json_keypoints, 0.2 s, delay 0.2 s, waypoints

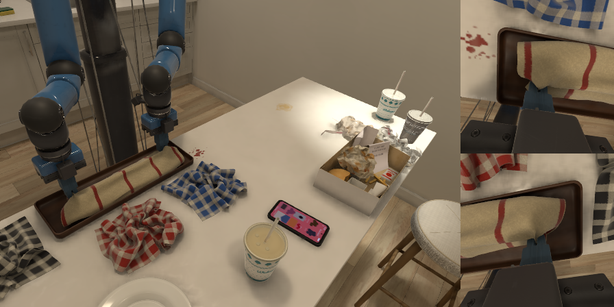R 430 -416 978, 3 1 -100, 0 -100 -1, 3. L 431 -134 978, 3 0 -100, -1 -100 0, 3. Base. Camera 1045 -562 1560, -49 61 -63, 73 68 9
{"right": {"points": [426.7, -416.2, 1098.1, 430.4, -404.2, 978.3, 430.3, -426.8, 978.1]}, "left": {"points": [427.4, -133.6, 1098.1, 430.8, -145.2, 978.2, 431.1, -122.5, 978.1]}, "base": [0.0, 0.0, 0.000]}

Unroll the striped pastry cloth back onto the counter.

{"right": {"points": [416.7, -415.8, 1087.5, 425.7, -405.8, 967.9, 425.6, -425.8, 967.9]}, "left": {"points": [425.0, -133.5, 1087.8, 427.0, -143.6, 967.8, 427.1, -123.6, 967.8]}, "base": [0.0, -0.3, 0.000]}
